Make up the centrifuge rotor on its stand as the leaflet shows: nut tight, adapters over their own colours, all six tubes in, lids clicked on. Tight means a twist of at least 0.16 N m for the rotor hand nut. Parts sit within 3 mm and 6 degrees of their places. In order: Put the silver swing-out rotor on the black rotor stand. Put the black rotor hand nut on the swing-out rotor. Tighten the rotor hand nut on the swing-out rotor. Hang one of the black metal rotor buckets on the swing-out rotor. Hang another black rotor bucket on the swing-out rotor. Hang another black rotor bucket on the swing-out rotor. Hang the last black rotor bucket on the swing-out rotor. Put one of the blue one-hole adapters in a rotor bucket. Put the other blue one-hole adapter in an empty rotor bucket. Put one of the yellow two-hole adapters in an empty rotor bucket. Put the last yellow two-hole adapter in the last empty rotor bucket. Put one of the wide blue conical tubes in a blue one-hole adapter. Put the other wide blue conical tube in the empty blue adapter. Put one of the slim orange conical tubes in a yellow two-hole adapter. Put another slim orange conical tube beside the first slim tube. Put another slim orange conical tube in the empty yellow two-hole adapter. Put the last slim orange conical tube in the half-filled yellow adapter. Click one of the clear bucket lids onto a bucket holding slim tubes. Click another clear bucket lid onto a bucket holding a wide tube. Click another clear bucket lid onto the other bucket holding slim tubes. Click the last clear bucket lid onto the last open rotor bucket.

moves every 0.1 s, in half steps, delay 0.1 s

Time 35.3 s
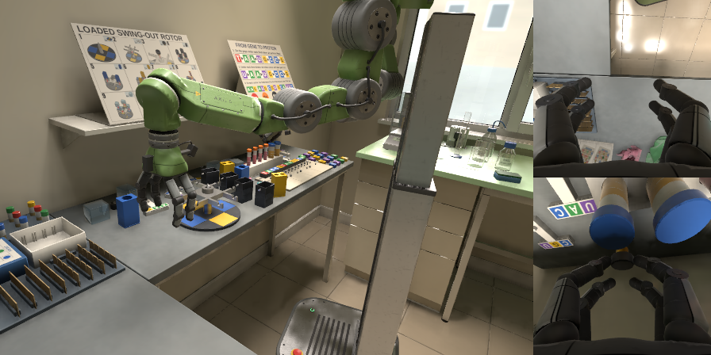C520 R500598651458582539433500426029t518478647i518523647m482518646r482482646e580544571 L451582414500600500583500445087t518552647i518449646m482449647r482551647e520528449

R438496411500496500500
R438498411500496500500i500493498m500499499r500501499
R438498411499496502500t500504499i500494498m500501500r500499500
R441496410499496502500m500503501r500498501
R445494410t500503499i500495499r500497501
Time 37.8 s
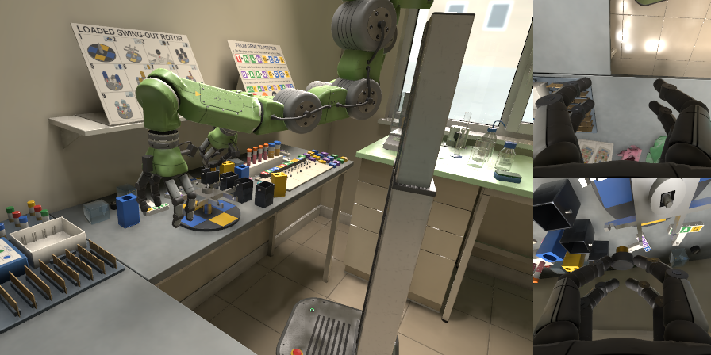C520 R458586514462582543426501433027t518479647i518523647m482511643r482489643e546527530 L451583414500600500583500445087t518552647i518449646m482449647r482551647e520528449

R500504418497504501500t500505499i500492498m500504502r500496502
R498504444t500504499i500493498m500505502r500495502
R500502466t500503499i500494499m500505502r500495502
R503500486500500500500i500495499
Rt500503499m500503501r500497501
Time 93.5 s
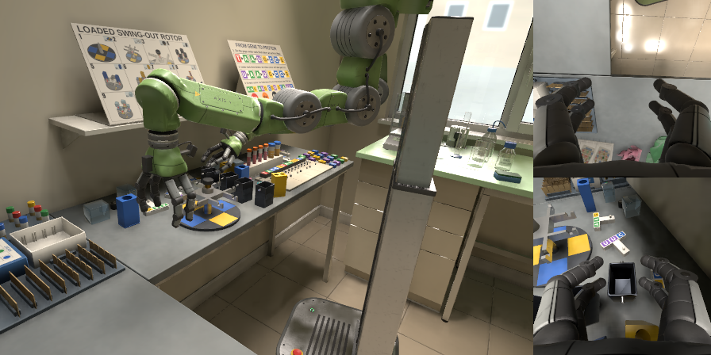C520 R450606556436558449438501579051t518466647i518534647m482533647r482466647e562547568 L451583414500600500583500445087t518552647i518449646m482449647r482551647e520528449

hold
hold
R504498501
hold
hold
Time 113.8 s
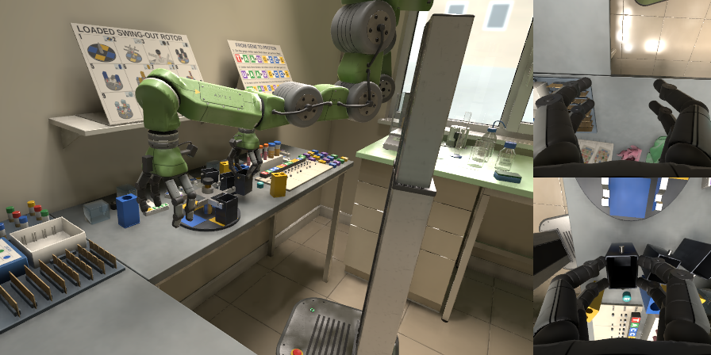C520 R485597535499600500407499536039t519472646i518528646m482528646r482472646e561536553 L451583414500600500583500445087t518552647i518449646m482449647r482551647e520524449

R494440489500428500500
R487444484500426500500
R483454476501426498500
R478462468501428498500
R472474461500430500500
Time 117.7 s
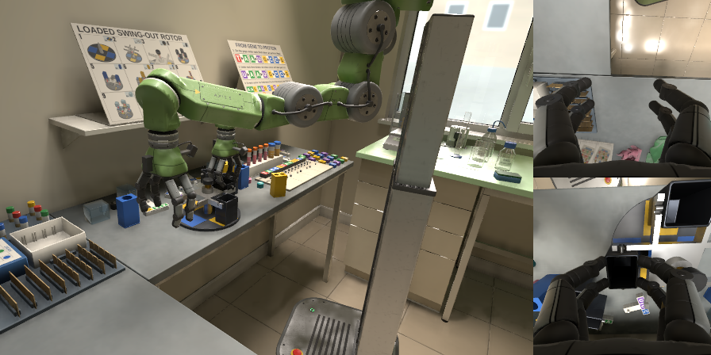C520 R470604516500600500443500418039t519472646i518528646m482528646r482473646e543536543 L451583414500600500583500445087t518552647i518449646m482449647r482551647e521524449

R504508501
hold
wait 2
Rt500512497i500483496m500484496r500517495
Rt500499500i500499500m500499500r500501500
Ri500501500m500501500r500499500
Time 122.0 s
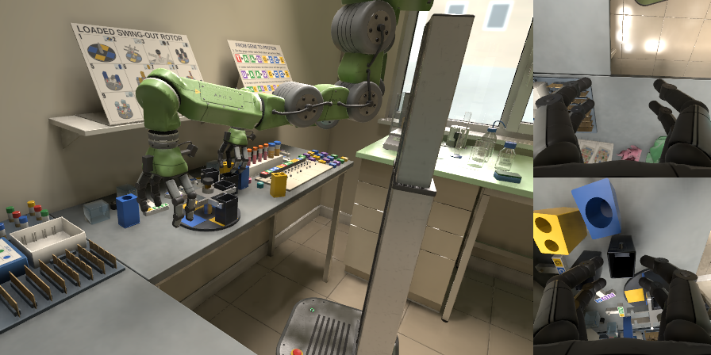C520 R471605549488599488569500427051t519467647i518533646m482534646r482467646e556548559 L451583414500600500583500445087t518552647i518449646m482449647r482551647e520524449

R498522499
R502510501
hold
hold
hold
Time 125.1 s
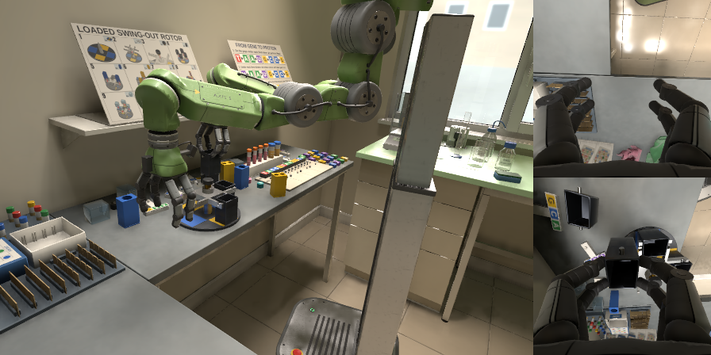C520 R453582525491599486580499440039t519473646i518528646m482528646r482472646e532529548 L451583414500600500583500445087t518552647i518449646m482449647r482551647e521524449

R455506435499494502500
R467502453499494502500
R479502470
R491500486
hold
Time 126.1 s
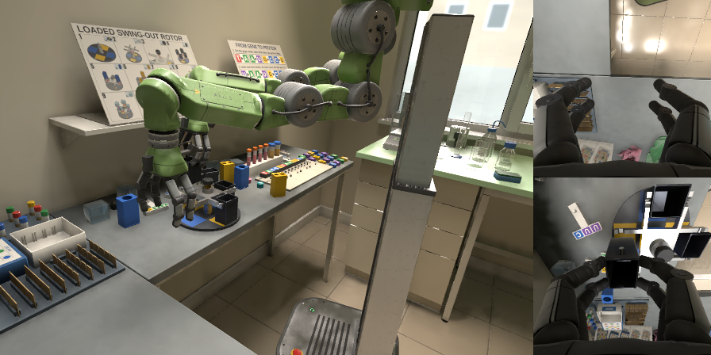C520 R442584510491599486583500444039t519473646i518528646m482528646r482472646e523521541 L451583414500600500583500445087t518552647i518449646m482449647r482551647e521524449

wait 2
R503502503
R503506503
R503508503
R503508503499502502500
R503508503
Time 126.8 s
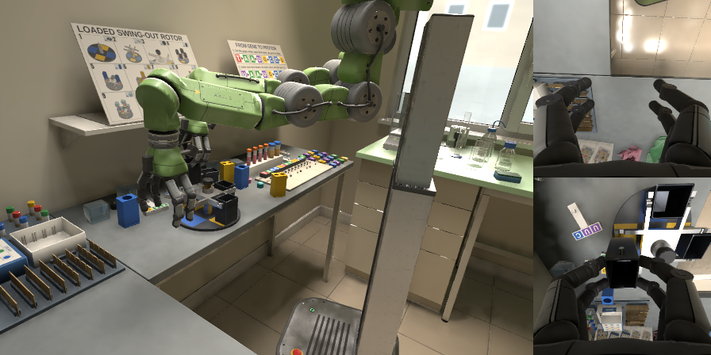C520 R442586511490598486583500444039t519473646i518528646m482528646r482472646e523522541 L451583414500600500583500445087t518552647i518449646m482449647r482551647e521524449

R504508501
R504508501
R504510501
R504506501
hold
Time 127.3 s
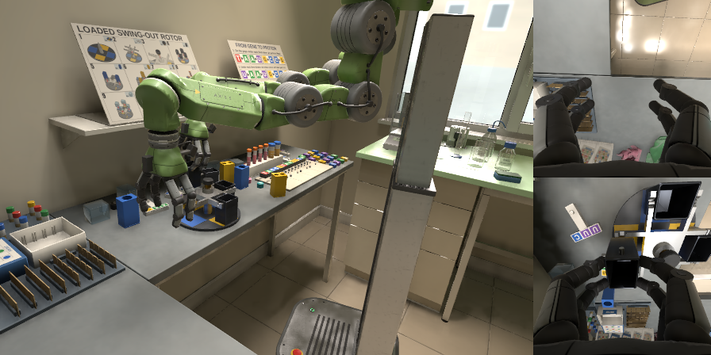C520 R442589511490598485582500443039t519473646i518528646m482528646r482472646e523523541 L451583414500600500583500445087t518552647i518449646m482449647r482551647e521524449

hold
hold
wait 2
R504508501
R504522501
R506542502
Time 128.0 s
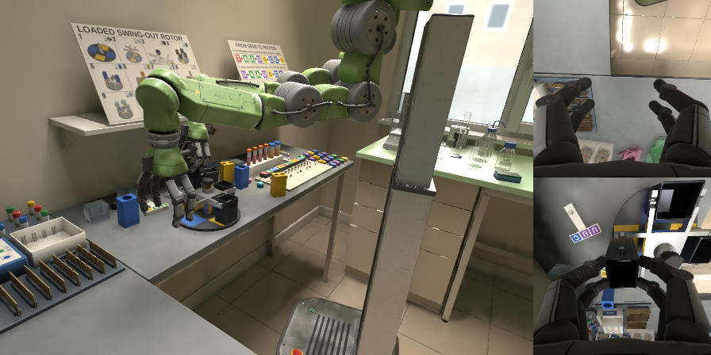C520 R442592511490598486582500443039t519473646i518528646m482528646r482472646e523523541 L451583414500600500583500445087t518552647i518449646m482449647r482551647e521524449

R504552500
R504552501
R502542501
R504528501
R506516502
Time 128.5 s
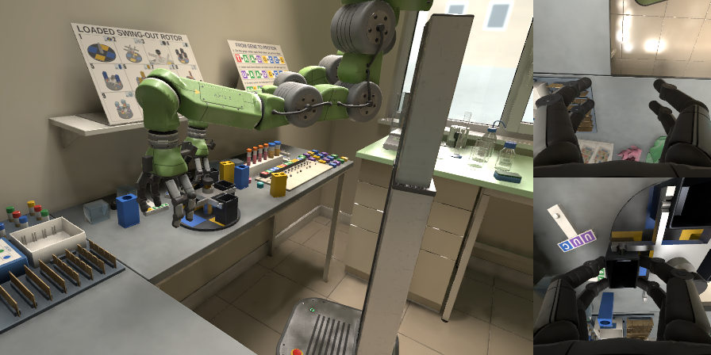C520 R442605511490598486582500443039t519473646i518528646m482528646r482472646e521523540 L451583414500600500583500445087t518552647i518449646m482449647r482551647e521524449

R506506502
R504500501
hold
hold
hold
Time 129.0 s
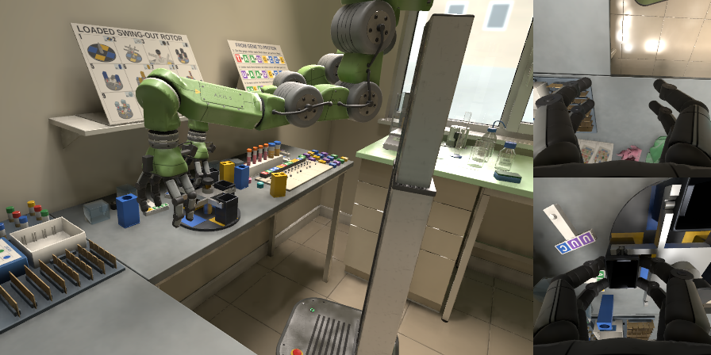C520 R442606511490598485582500443039t519473646i518528646m482528646r482472646e520523540 L451583414500600500583500445087t518552647i518449646m482449647r482551647e521524449

hold
Rt500511497i500483496m500483496r500517496 Lt500492500i500506500m500505500r500495500
Rt500499500i500499500m500499500r500501500 Li500512500m500511500r500489500
Ri500501500m500501500r500499500 Lm500511500r500489500
Rt500499500i500501500m500501500r500499500 Lt500494500i500505500m500505500r500495500
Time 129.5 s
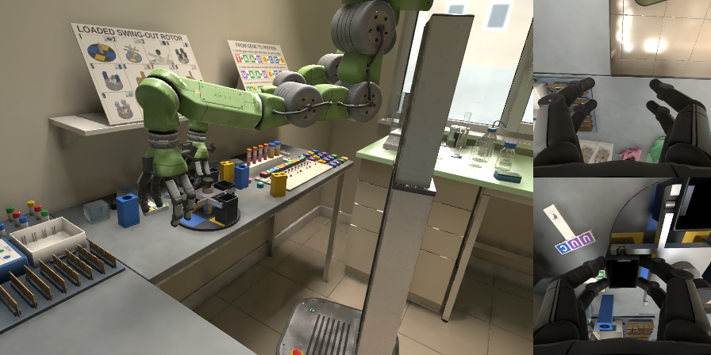C520 R442606511490598485582500443043t519470646i518530646m482530646r482470646e520523540 L451583414500600500583500445070t518545647i518458646m482457647r482543647e521524449

Rt500499500i500502500m500501500r500499500 Lt500504500i500501500
Rt500498500i500502500m500502500r500498500 Lt500497500i500512499m500511499r500489499
Rt500497500i500503500m500503500r500497500 Lt500498500i500501500m500502500r500498500
Ri500503500 Lt500492499i500509499m500509499r500491499
Rt500499500i500504500m500501500r500499500 Lt500497500i500495500m500496500r500504500
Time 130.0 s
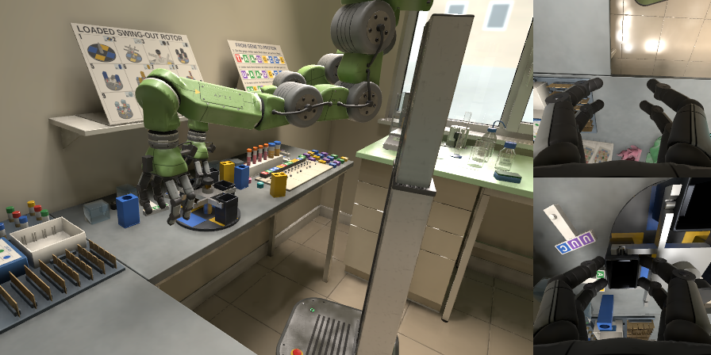C520 R442606511490598485582500443047t519468646i518531646m482533646r482468646e520523540 L451583414500600500583500445060t518541646i518464646m482464646r482536647e521524449

Lm500497500r500503500
L505498510i500495501
Ri500504500 L507500526
L507502552
R506498500498500499500i500505500 L511504582
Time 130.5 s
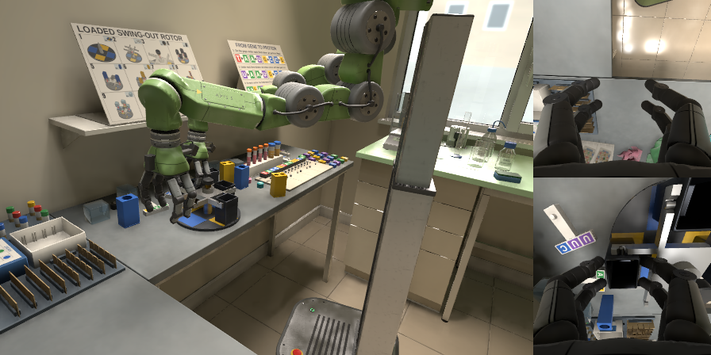C520 R442606511490598486582500443048t519467646i518531646m482533646r482467646e520523540 L452583420500600500583500445063t518539647i518461647m482461646r482539647e523525452

R506490502 L514504602e527516541
R506478502 L515506611e527522541
R506464502e510512502 L515508611e525522535
R505454504t500499500i500499501m500501500r500499500e510516502 L515508609e522520532
R517454517503500499500 L514508608
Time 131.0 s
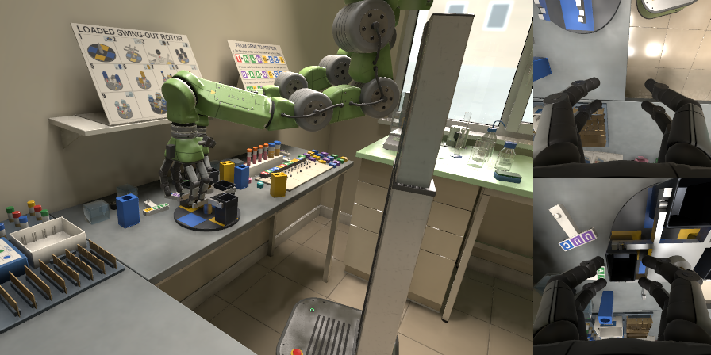C520 R443600511490598485582499443052t519467646i518536646m482533646r482467646e522525541 L455585448500600499583500445062t518539647i518461647m482461646r482539647e531530463

R532452540 L512506612
R550464565503500497500 L514506613502502501500e514518525
R561476580505500498500 L516506614505506504500
R566484584506500496500 L515506611506508507500
R567486586505500493500 L514506608508510507500
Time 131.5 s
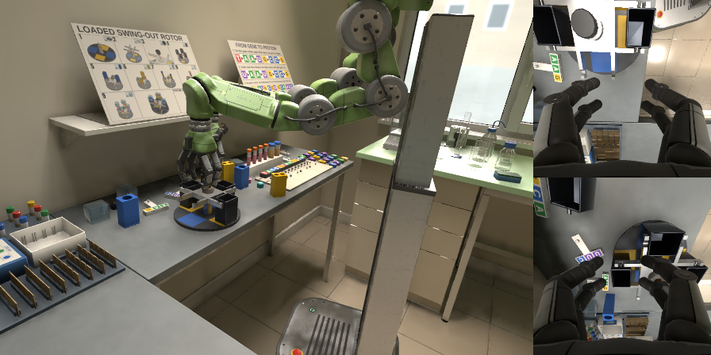C520 R455591527491599489582501443051t519467646i518534647m482533646r482467646e536536549 L458587478497600501581503442062t518539647i518461647m482461646r482539647e536533469

R565486586505500493500 L514506608509512510500
R566488584507500494500 L514508608509512510500
R564486583507500494500 L514508606509512510500
R565486586507500494500 L514508608510514508500
R565486586507500494500 L514506608512514509500
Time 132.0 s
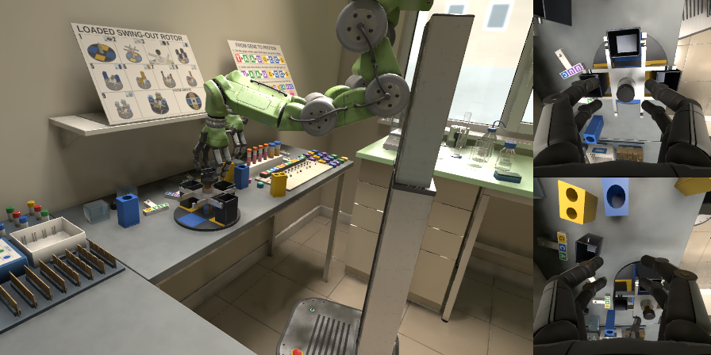C520 R472587550495600493582500443051t519467646i518534647m482533646r482467646e551541558 L461590508490599508574513434062t518539647i518461647m482461646r482539647e539535474

R565488586507500494500 L513506610511514511500
R566488584506500496500 L512508608511514511500
R566486584506500496500 L505508607512514509500
R561486580506500496500 L493512605510512508500
R552490570504500495500 L479514603510512508500
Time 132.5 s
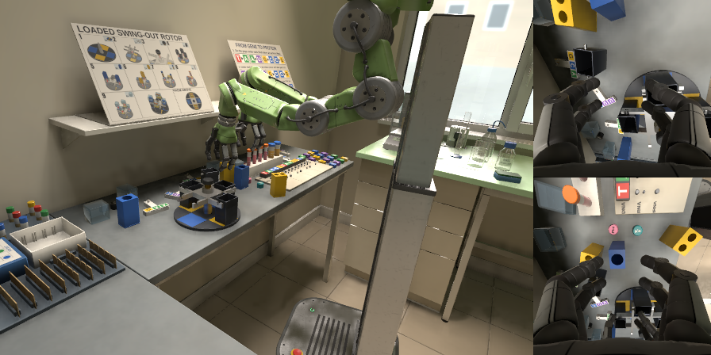C520 R489584572498600498582501443051t519467646i518534647m482533646r482467646e564543563 L463592538483597519563525427062t518539647i518461647m482461646r482539647e536537482

R541494555 L464516591510512506500
R529496535503500497500 L450518573509510506500
R515496517 L451514549507506505500
R507498505e500492500 L464508527
R504498500e498492499 L479504509503502503500
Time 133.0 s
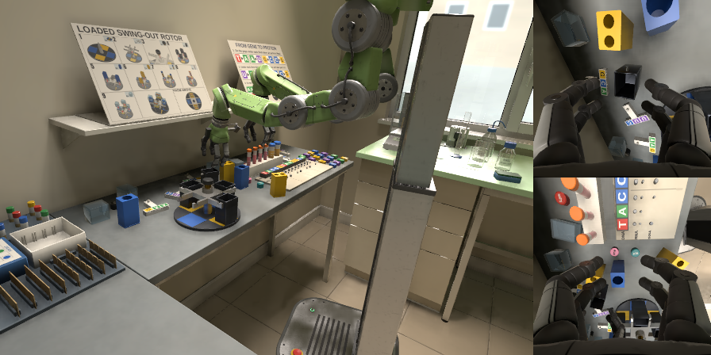C520 R496583581500600500582500443051t519467646i518534647m482533646r482467646e568542565 L452596556481595525557531424062t518539647i518461647m482461646r482539647e525535492

Re497496501
hold
hold
hold
hold
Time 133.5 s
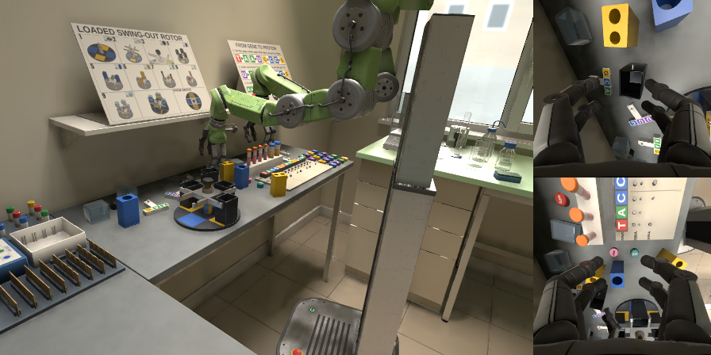C520 R496582581500600500582500443051t519467646i518534647m482533646r482467646e568542565 L451597556481595526556533424062t518539647i518461647m482461646r482539647e524535492

hold
L501498498
R501500496
hold
hold
R501498498
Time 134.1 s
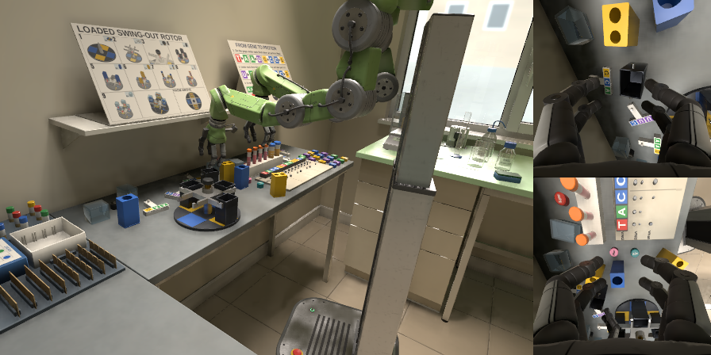C520 R496583581500600500582500443051t519467646i518534647m482533646r482467646e568542565 L451597556481595526556533424062t518539647i518461647m482461646r482539647e524535492

hold
L501502498
L501516498500498500500
L501532496500496500500
L501552496
L503564497
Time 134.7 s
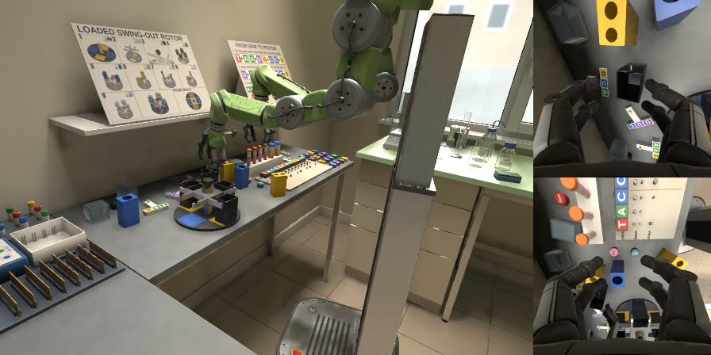C520 R496583581500600500582500443051t519467646i518534647m482533646r482467646e568542565 L451604556480595526558532425062t518539647i518461647m482461646r482539647e524537492

L503552497
L503532499
L501514498
hold
hold
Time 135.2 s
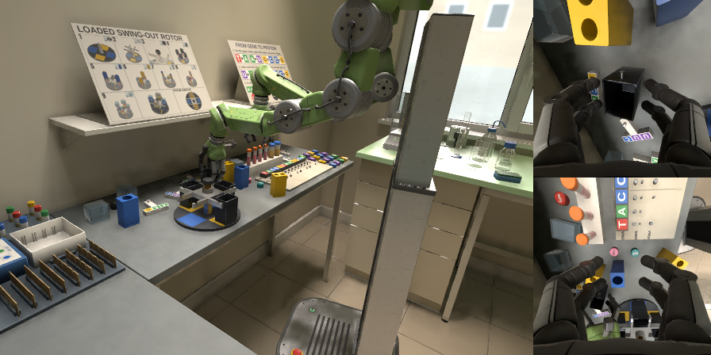C520 R496583581500600500582500443051t519467646i518534647m482533646r482467646e568542565 L451612555480595526558532425062t518539647i518461647m482461646r482539647e523539493

hold
hold
Lt500494500i500506500m500506500r500494500
L502498501t500489500i500511500m500511500r500489500
Lt500498500i500502500m500502500r500498500
Lt500493499i500511498m500511498r500489498
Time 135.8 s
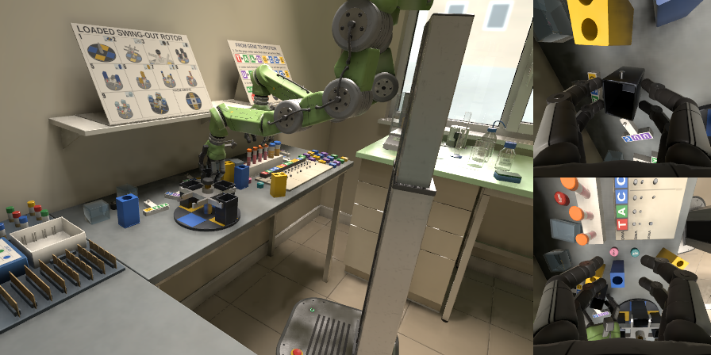C520 R496583581500600500582500443051t519467646i518534647m482533646r482467646e568542565 L451612556480595526558532425048t518532647i518467647m482468646r482532647e523539493

Lt500486496i500521494m500521494r500479494
Lt500475492i500534488m500534488r500466488
Lr500467488
hold
hold
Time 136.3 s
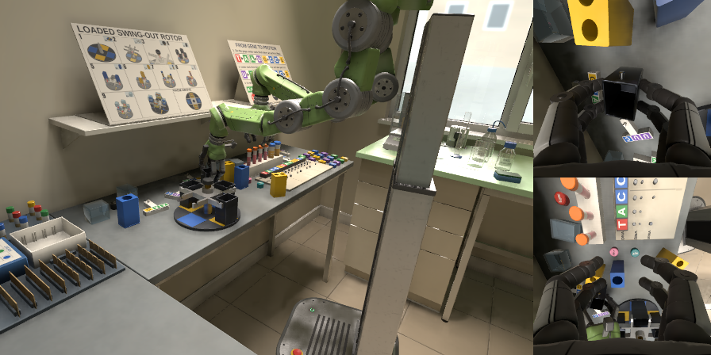C520 R496583581500600500582500443051t519467646i518534647m482533646r482467646e568542565 L451612556480595526558532425042t518530646i518471646m482471645r482530646e523539493

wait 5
L501490498
L501476498
L500450494
L501422486e506492490
Re497502501 L501408470e508488484
L500412451
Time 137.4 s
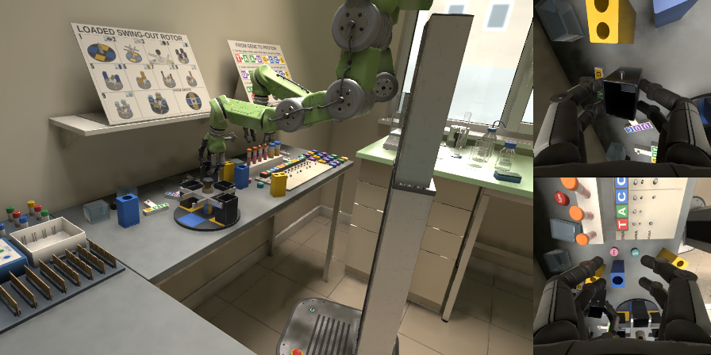C520 R496583581500600500582500443051t519467646i518534647m482533646r482467646e568542565 L450600554480594526557533425042t518530646i518472646m482471645r482530646e525537490

L498424428
L497440413
L496450406498510499500
L495460402497528497500
L494464399495544496500
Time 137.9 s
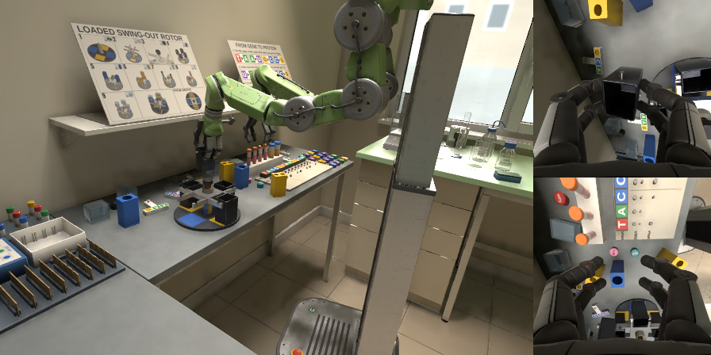C520 R496583580500600500582500443051t519467646i518534647m482533646r482467646e568542565 L450583533482595527553532422042t518530646i518472646m482471645r482530646e529534480

L493466396493556497500
L494466399493562497500
L494466401493562497500
L494470401492564499500
L496474400491566501500
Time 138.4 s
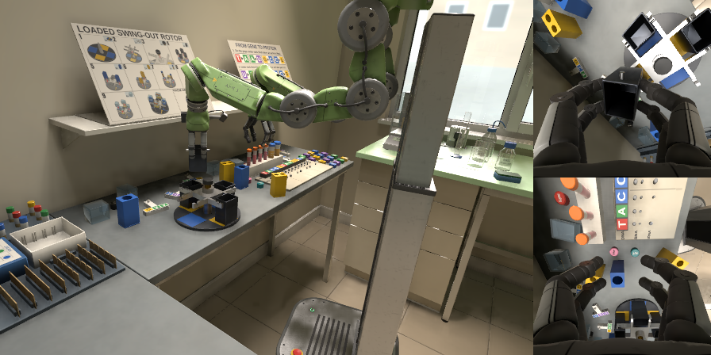C520 R496583580500600500582500443051t519467646i518534647m482533646r482467646e568542565 L448575506498596527507527404042t518530646i518472646m482471645r482530646e523529473

L497490402491564501500
L495516408491560501500
L497540430493554502500
L500558461495544502500
L502558484495532502500
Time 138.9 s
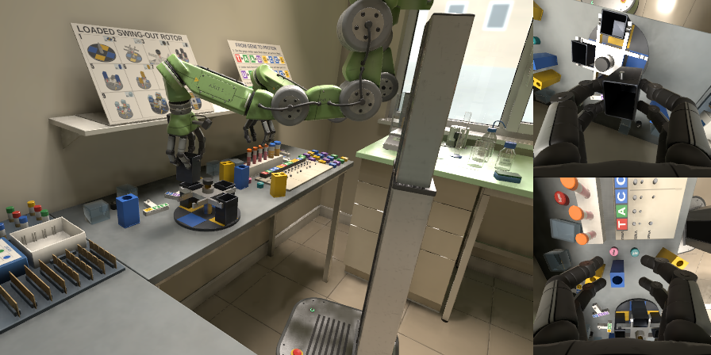C520 R496583580500600500582500443051t519467646i518534647m482533646r482467646e568542565 L447579484509598518455521413042t518530646i518472646m482471645r482530646e517531469

L502542494497518503500
L502520501497508503500
L504506501
hold
L504498501500500500500
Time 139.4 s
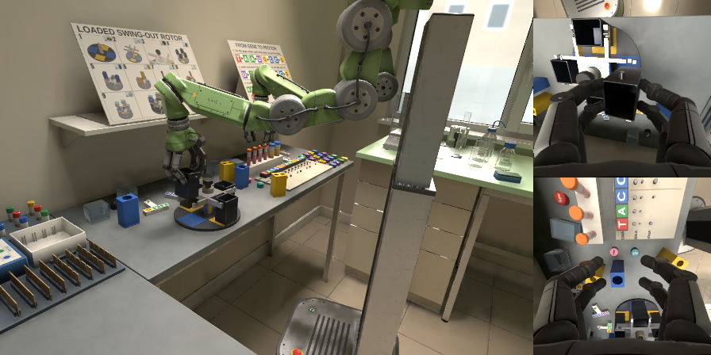C520 R496583580500600500582500443051t519467646i518534647m482533646r482467646e568542565 L447587482510598515444518419042t518530646i518472646m482471645r482530646e517535469

hold
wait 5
L502496501
hold
L504496501
hold
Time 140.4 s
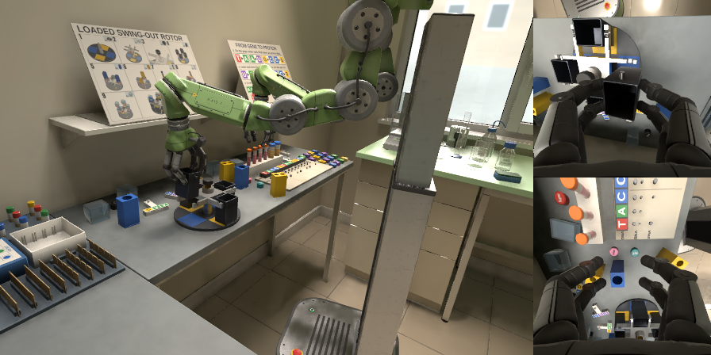C520 R496583580500600500582500443051t519467646i518534647m482533646r482467646e568542565 L447587483510598515444518419042t518530646i518472646m482471645r482530646e517534469

hold
L502498501502500501500
L503502499505500498500
L503506497508500497500
L504508495510500497500
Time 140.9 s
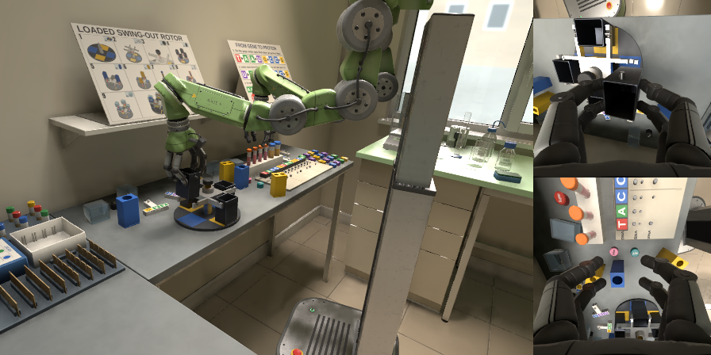C520 R496583580500600500582500443051t519467646i518534647m482533646r482467646e568542565 L447587482512598518445521420042t518530646i518472646m482471645r482530646e517534469

L504510495508500497500
L505510498
L504508500
L502508501
L502508501
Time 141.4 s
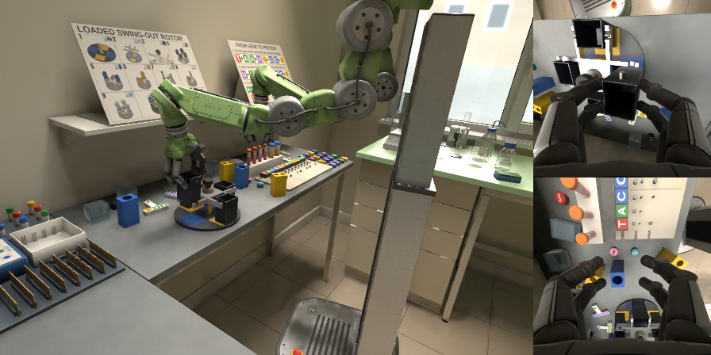C520 R496583580500600500582500443051t519467646i518534647m482533646r482467646e568542565 L447591482513597521445525420042t518530646i518472646m482471645r482530646e516535468

L502508501
hold
hold
hold
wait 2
L503508499503502499500
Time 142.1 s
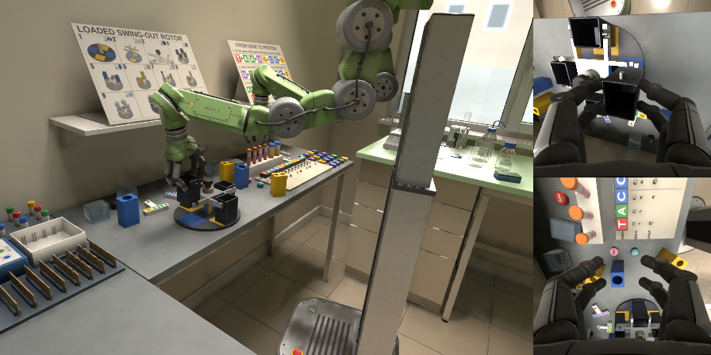C520 R496583580500600500582500443051t519467646i518534647m482533646r482467646e568542565 L447592482513597521445525420042t518530646i518472646m482471645r482530646e516536468

L503524499505502498500
L503544499505500498500i500529490m500530490r500467487e493522497
Re496502500 L503556499503500499500e494528498
L503554499
L502542501
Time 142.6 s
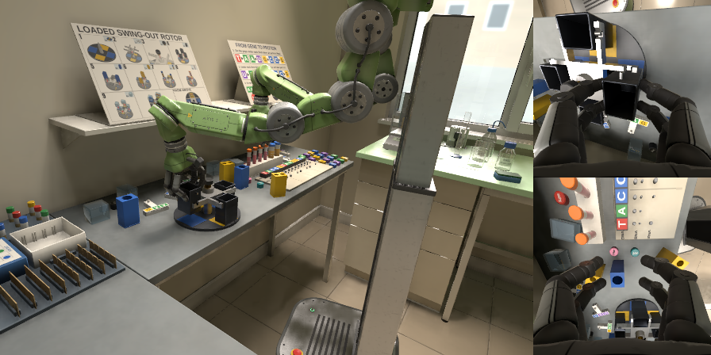C520 R496583580500600500582500443051t519467646i518534647m482533646r482467646e568542565 L447603482516596524445529422042t518530646i518471646m482471645r482530646e515541467

L502528501
L504520501
hold
hold
hold
